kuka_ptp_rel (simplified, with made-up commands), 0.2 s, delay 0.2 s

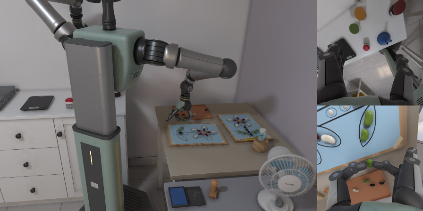R joints 66 62 -98 118 -65 -20 37, 367 -277 36, -2 7 -100, -25 97 7, 10, tips 0 -16 129, 23 89 140, 0 12 130, -23 82 143. L joints 13 134 -5 126 -70 41 -144, 341 443 427, 0 0 -100, 0 -100 0, 126, tips 0 76 145, 23 -74 147, 0 -74 147, -23 -74 147. Torso joints 775. Base. Camera -989 -733 839, 82 37 -44, 42 -91 1

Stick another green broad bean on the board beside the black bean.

R: PTP_REL {A1 -0.96, A2 2.76, A3 -0.92, A4 2.52, A5 1.00, A6 -0.90, A7 -8.81}
R: GRIP(0.0)
